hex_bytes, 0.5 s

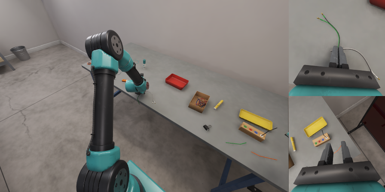R 629 478 216, 63 71 31, 45 -1 -89, 26. L -7 681 736, 39 71 58, 83 0 -55, 2. Camera 1503, 0 72 70, 100 0 0

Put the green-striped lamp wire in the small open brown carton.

800800800800800800BA1890808776800800800F0B
